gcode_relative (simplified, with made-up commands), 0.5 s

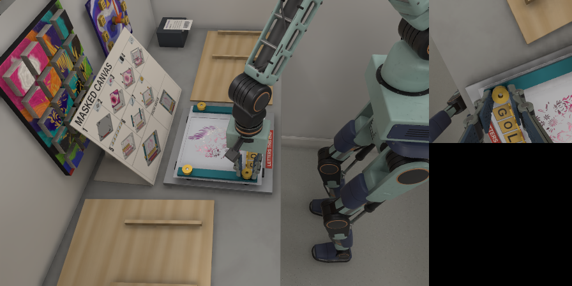R 445 261 81, 0 1 -100, 99 -12 0, 29. Base. Camera 429 731 799, 13 -61 -78, -99 -13 -6

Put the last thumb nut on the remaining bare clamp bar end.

G91 G1 X-0.5 Y0.7 Z0.8 A-0.9 B0.3 C-55.3 S19.3
